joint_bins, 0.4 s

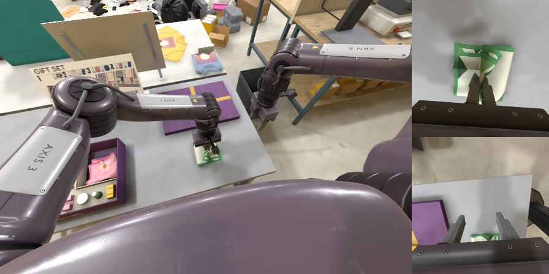R joints 108 63 -123 110 -72 2 44, 432 -312 160, 0 0 -100, -100 -2 0, 59. L joints 85 -11 -119 71 -61 4 -5, 425 -99 42, 0 -1 -100, -1 100 -1, 4. Torso joints 814. Base. Head -14 60. Camera 121 -19 688, 48 -12 -87, -24 -97 0

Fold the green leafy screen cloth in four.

128 128 128 128 128 128 128 136 125 123 127 121 128 129 126 56 128 128 128 128 128 128
